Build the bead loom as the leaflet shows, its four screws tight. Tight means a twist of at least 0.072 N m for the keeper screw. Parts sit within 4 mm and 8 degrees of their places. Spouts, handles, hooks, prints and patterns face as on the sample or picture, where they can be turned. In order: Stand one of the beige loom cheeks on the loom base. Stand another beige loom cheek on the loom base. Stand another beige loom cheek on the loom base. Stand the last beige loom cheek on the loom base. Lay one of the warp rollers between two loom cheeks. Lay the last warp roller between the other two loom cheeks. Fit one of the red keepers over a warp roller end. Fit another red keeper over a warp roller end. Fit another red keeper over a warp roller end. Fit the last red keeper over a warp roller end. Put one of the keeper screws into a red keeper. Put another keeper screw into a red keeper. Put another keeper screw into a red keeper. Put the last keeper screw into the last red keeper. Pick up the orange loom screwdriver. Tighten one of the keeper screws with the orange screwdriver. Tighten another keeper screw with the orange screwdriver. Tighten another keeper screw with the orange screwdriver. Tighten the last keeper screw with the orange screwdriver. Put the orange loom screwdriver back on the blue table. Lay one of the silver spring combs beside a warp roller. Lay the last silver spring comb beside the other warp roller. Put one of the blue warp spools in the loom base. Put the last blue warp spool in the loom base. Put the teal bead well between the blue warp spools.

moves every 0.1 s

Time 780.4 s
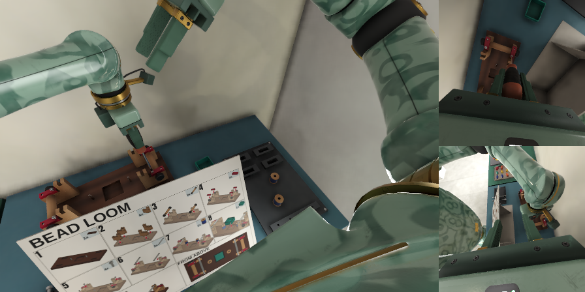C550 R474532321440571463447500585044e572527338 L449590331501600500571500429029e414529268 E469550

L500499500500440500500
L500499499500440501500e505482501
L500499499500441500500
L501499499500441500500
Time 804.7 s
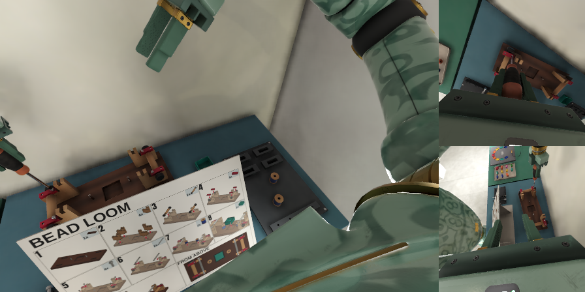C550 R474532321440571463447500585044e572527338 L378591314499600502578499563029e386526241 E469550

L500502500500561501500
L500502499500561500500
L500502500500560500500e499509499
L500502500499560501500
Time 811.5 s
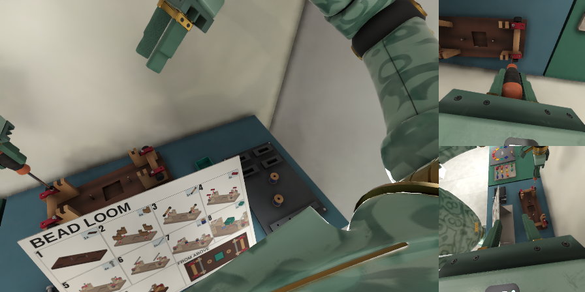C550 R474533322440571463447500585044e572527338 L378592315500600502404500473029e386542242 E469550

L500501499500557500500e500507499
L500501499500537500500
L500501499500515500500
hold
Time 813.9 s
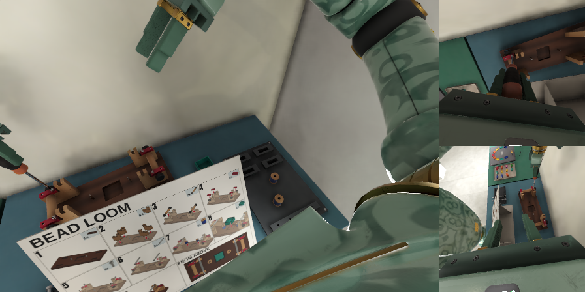C550 R474532321440571463447500585044e572527338 L378590314499600502599501513029e386528241 E469550

L501499500501441499500
L501499500501441499500
L500499499501441499500
L501499499500440499500e504486501
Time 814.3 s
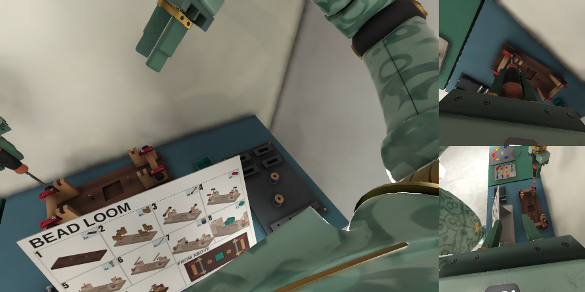C550 R474532321440571463447500585044e572527338 L378590314499600503556498583029e386524242 E469550

L501500499500444499500
L500502500500464500500
L500506500501490500500
L500505500500521500500
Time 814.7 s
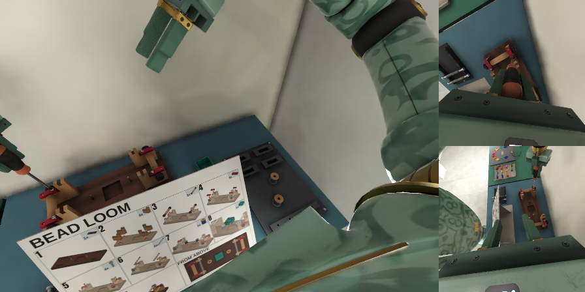C550 R474533322440571463447500585044e572527338 L378591314499600502518498598029e387521243 E469550

L500502499500546501500
L500502499500558501500
L500502499500560501500
L499502500499560501500e498511498
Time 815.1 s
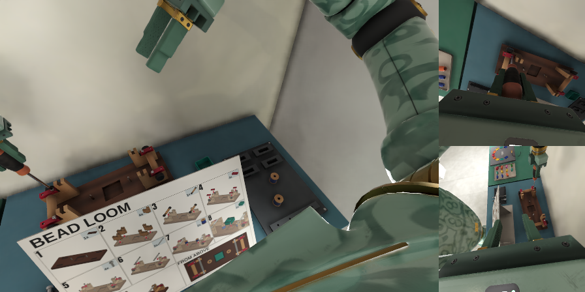C550 R474533322440571463447500585044e572527338 L378591314499600503584500554029e386526242 E469550

L499502500499561501500
L500502500499561501500
L500502500500561501500
L500502500500561501500e499509499
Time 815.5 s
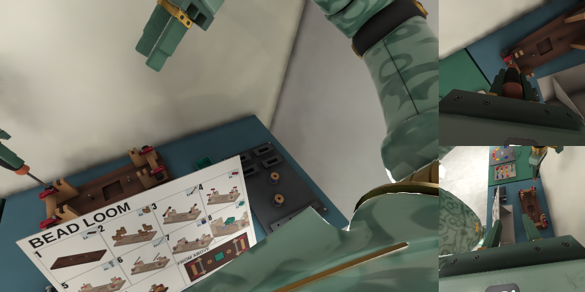C550 R474532321440571463447500585044e572527338 L378591314499600502596502471029e385530241 E469550

L500502500500560501500
L500502500500560501500
L500502500500561501500
L500502500500561500500
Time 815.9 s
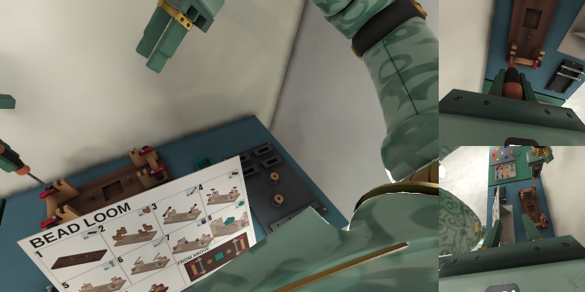C550 R474533322440571463447500585044e572527338 L378592314499600502550502414029e385534241 E469550

L500502500500561500500
L500502500500561501500e500509499
L500502500500561501500
L500502499500560501500
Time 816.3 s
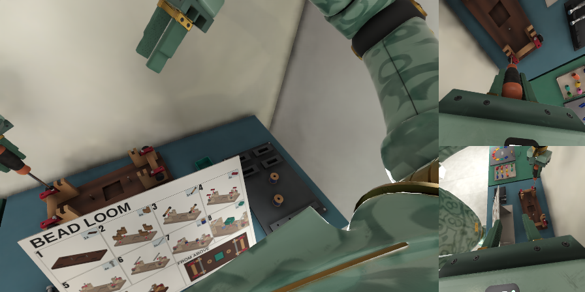C550 R474533322440571463447500585044e572527338 L378592315499600502467502405029e385538241 E469550

L500502499500560501500
L500502499500561501500
L500502500499561501500
L500502500499561501500e501506500
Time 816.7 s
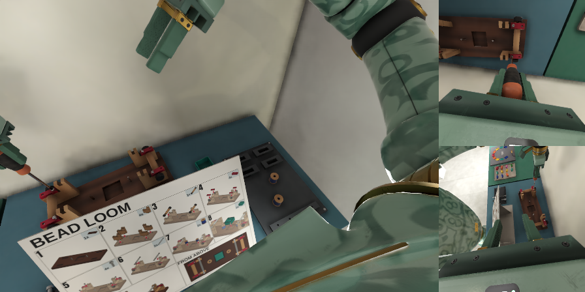C550 R474533322440571463447500585044e572527338 L378592315499600502404500473029e386542241 E469550

L500502499500557501500
L500502499500537500500
L500502499500515500500
hold
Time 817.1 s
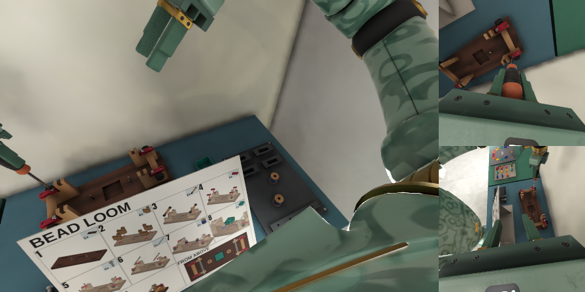C550 R474532321440571463447500585044e572527338 L378592314499600502401499515029e386543241 E469550

hold
L500498500
L499495500500497500500
L499495500500477499500
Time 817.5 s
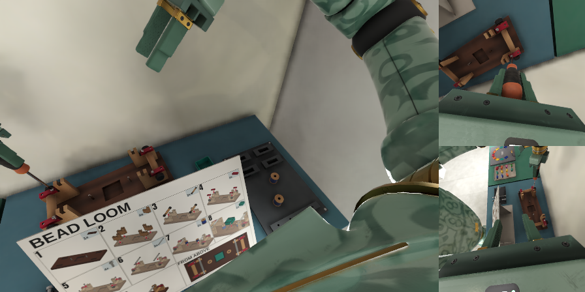C550 R474532321440571463447500585044e572527338 L378590314499600502401499511029e386542241 E469550

L500497499500455499500
L501498499500443499500
L500498500501441500500
L500499500501440499500
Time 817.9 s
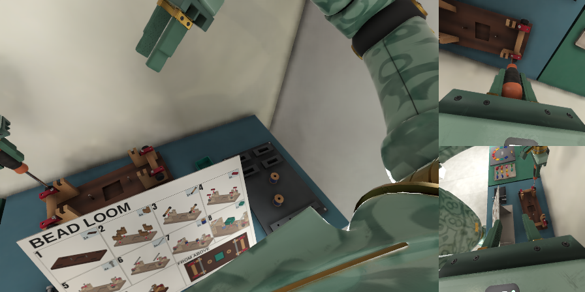C550 R474532321440571463447500585044e572527338 L378590314499600502423501436029e385539241 E469550

L500499500501440499500
L500499499500441499500e500488501
L500500499500441499500
L500499499500440499500
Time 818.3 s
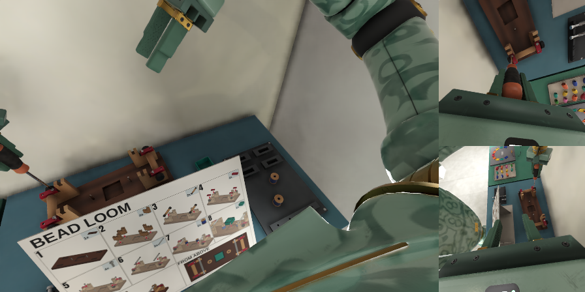C550 R474533322440571463447500585044e572527338 L378591315499600502488502401029e385536241 E469550

L500499499500440499500
L500499499501441499500
L500499500501441499500
L501499499500441499500e501488501
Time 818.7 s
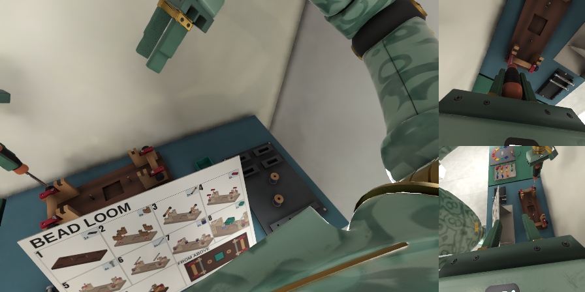C550 R474533322440571463447500585044e572527338 L378591314499600502575502433029e385533241 E469550

L501499499500441499500
L500499499500440499500
L500499499500440499500
L501499499501441499500
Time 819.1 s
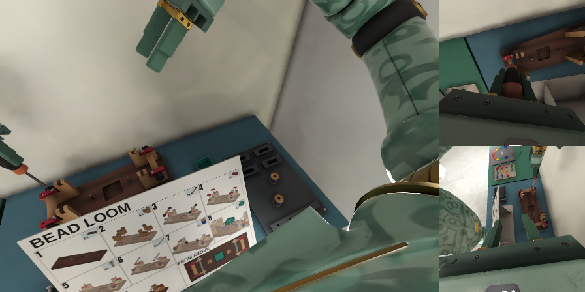C550 R474532322440571463447500585044e572527338 L378590314499600502599500513029e386528241 E469550

L501499500501441500500e502488501
L501499500501440499500
L501499500500440499500
L501499499500441499500e504488503
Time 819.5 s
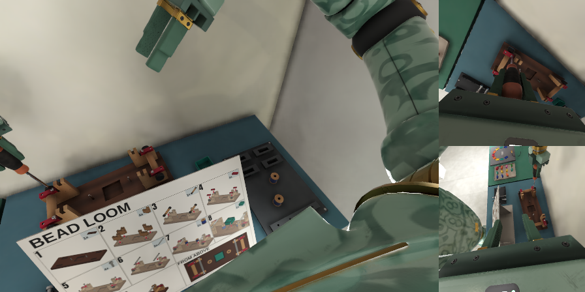C550 R474532321440571463447500585044e572527338 L378590314499600502555499583029e387523242 E469550

L500499499501445499500
L500502499501464499500
L500506499500490500500
L500506500500521501500
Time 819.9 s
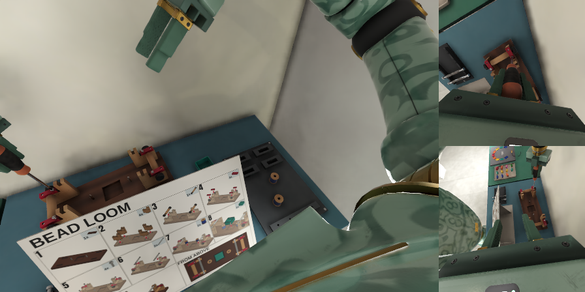C550 R474532321440571463447500585044e572527338 L378591314499600502518498598029e387521243 E469550

L500502500500545501500
L500502500500558501500e497509498
L499502500499560500500
L500502500499561501500
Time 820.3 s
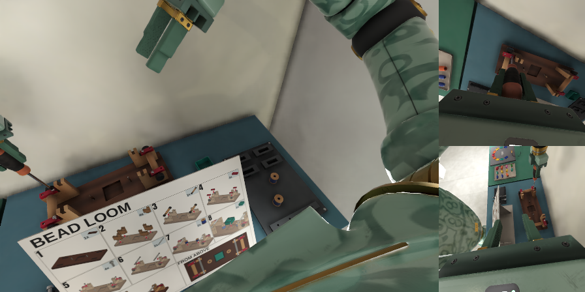C550 R474533322440571463447500585044e572527338 L378592315499600502578499562029e387525243 E469550

L500502500500561501500
L500502499500561501500
L499502499500560500500
L500502500500560500500e499508500
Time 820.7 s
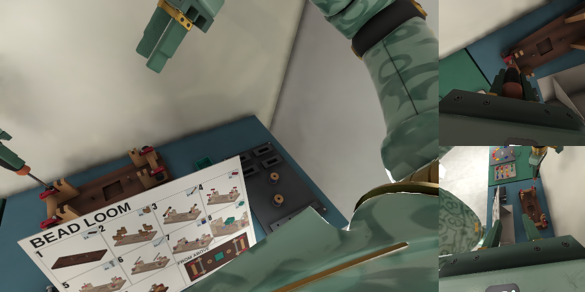C550 R474533322440571463447500585044e572527338 L378592314499600502596501471029e385530241 E469550

L500502500499561501500
L501502500500561501500
L500502499500561501500
L500502499500561501500
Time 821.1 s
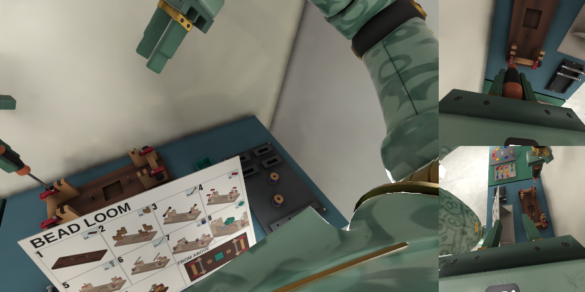C550 R474533322440571463447500585044e572527338 L378592315499600502541503409029e385533241 E469550

L500502500499561501500
L500502500499560501500
L500502500499560501500
L499502499500561500500e499508499
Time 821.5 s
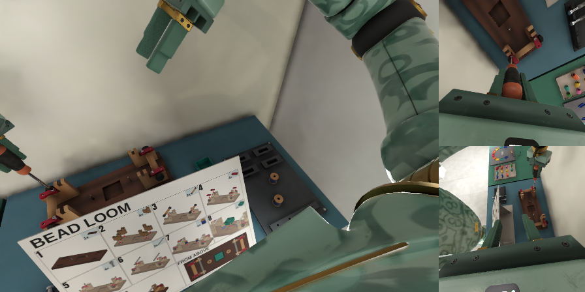C550 R474533322440571463447500585044e572527338 L378592315499600502468501405029e385538241 E469550

L499502499500561500500
L500502499500561501500
L500502499500561501500
L500502499500560501500
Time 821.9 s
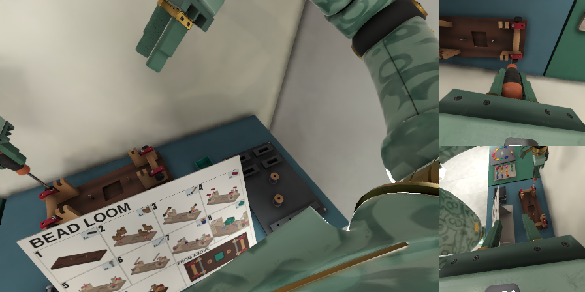C550 R474532321440571463447500585044e572527338 L378592314499600502404500473029e385541241 E469550

L500502499500556501500
L500502500500537501500
L499502500500516500500
hold
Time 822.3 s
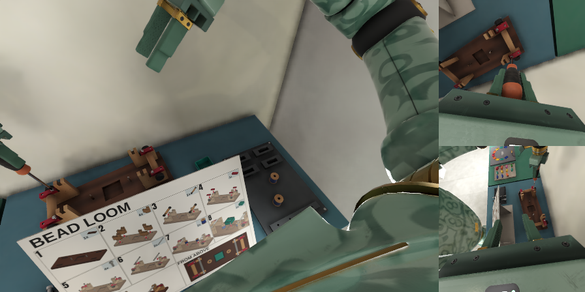C550 R474532321440571463447500585044e572527338 L378592314499600502401499515029e386543241 E469550

hold
L500498500
L500495500500496500500
L500495500500477500500
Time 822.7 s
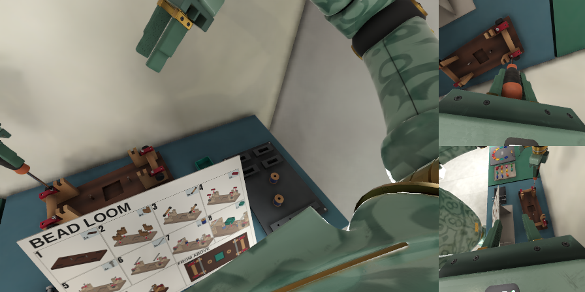C550 R474532321440571463447500585044e572527338 L378591314500600502400499510029e386543241 E469550

L500497499500455500500e499490501
L501498499500443499500
L500498499501441499500
L500499499501441499500
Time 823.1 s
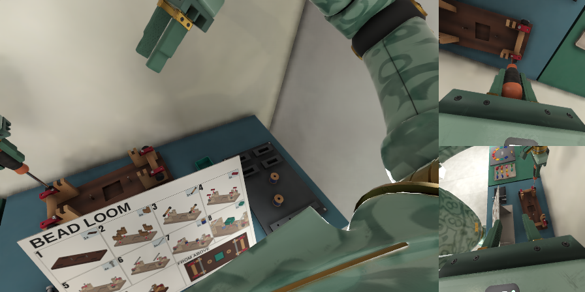C550 R474533322440571463447500585044e572527338 L378591314499600502423501436029e385539241 E469550

L500499500500441500500e500488501
L500499500500440499500
L500499499500440499500
L500499499501441499500
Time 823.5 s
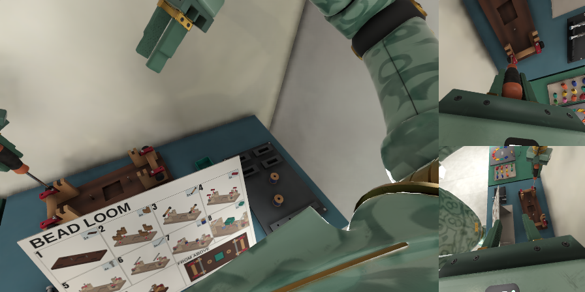C550 R474533322440571463447500585044e572527338 L378591314499600502488502401029e385535241 E469550

L500499499501441500500
L500499499500440499500
L500499499500440499500e501488502
L501499500500441499500
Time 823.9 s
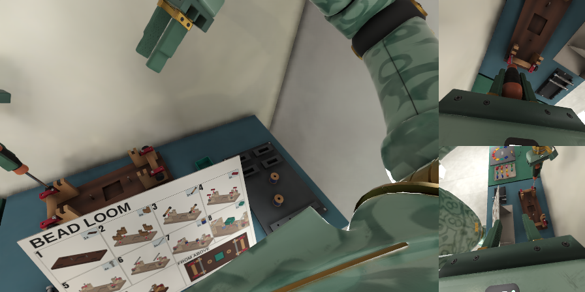C550 R474533321440571463447500585044e572527338 L378590314499600502575502434029e385531241 E469550

L501499500501441499500
L500499499501440499500
L500499498500440499500e502487501
L500499499500441499500
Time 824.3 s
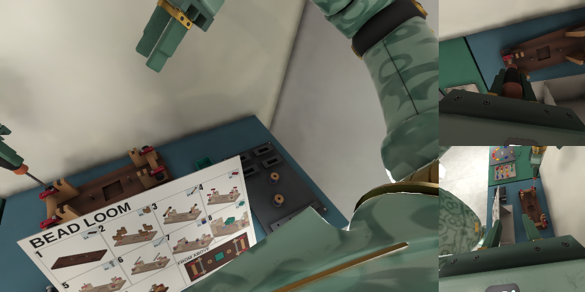C550 R474532321440571463447500585044e572527338 L378590314499600502599500513029e386527241 E469550

L501499500500441499500
L501499500500441499500
L500499500501441500500
L500499499501440500500
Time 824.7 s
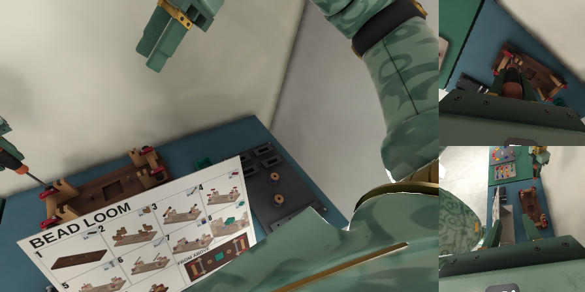C550 R474532321440571463447500585044e572527338 L378590314499600502555499583029e387523242 E469550

L501500499501444499500
L501503500500464499500
L500506500500486500500
L500505499
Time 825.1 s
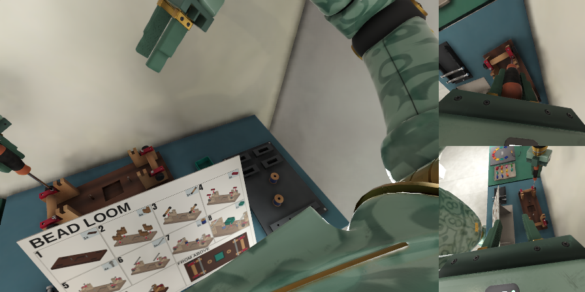C550 R474532321440571463447500585044e572527338 L378592314499600502515498599029e388521243 E469550

L500502499
hold
hold
L500502500500524500500
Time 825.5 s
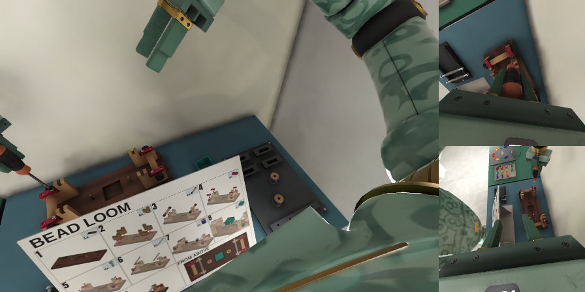C550 R474532321440571463447500585044e572527338 L378592315499600502518498598029e387521243 E469550

L500502499499548501500
L500502499499560501500
L500502499499558500500
L499502499500545500500
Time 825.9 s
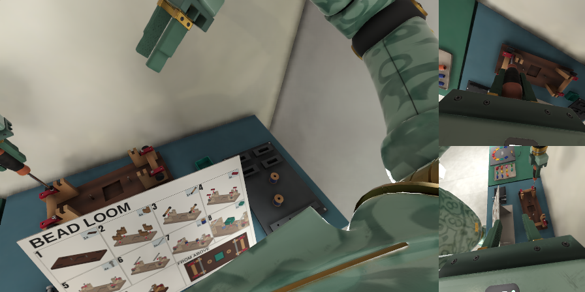C550 R474532321440571463447500585044e572527338 L378592314499600502582500557029e386526242 E469550

L500502499500531500500
L500499500500498500500
hold
hold
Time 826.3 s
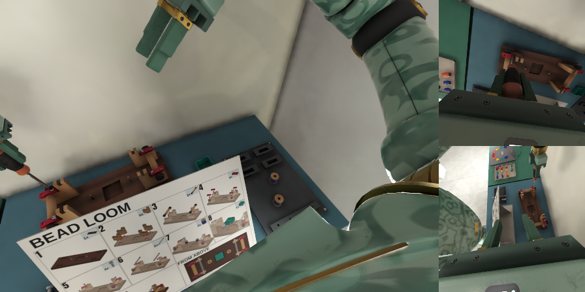C550 R474532321440571463447500585044e572527338 L378592314499600502584500554029e386527242 E469550

hold
hold
L501501499500524500500
L501502499500544501500
L501502499500535501500
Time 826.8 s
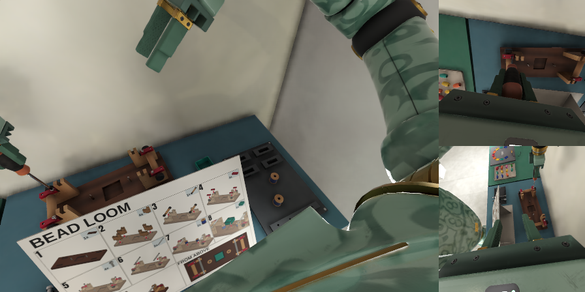C550 R474532321440571463447500585044e572527338 L378592314499600502596501527029e386529242 E469550

L500502499500514500500
hold
L500502499500501499500
hold
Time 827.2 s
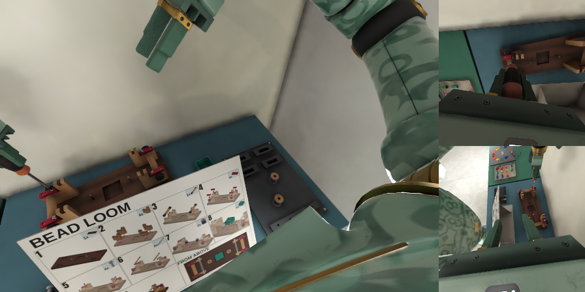C550 R474532321440571463447500585044e572527338 L378592314499600502599501515029e385529241 E469550

hold
L500501499500497500500
L500499499500492500500
L501492498500490500500
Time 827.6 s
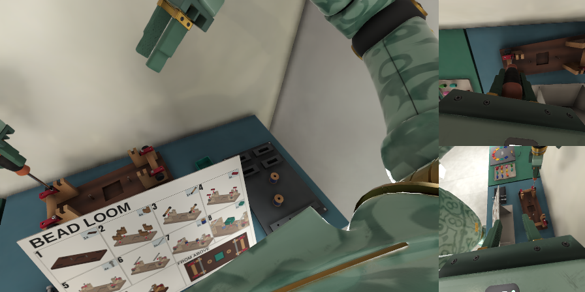C550 R474532321440571463447500585044e572527338 L378592314499600502598501520029e385529241 E469550

L502485495500488500500
L506484490500476500500e497481493
L510487485500462500500
L511490482500452499500
